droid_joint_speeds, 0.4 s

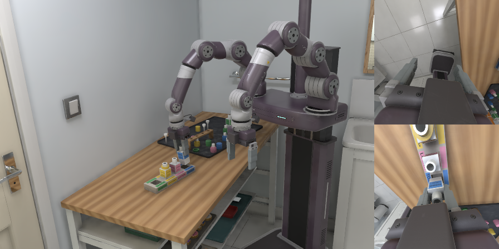R joints 9 41 31 80 5 34 -28, 458 -241 106, -10 7 -99, 24 -97 -9, 36. L joints -2 34 14 95 0 37 2, 482 172 212, 0 0 -100, 0 -100 0, 94. Torso joints 796. Base. Camera 1270 996 742, -53 -78 -32, -81 58 -5

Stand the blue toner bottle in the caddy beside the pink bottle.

[-0.01, 0.08, 0.02, -0.04, -0.02, -0.08, 0.00, 0.67, 0.00, 0.00, 0.00, 0.00, 0.00, 0.00, 0.00, 0.00, 0.000, 0.000, 0.000, 0.000]
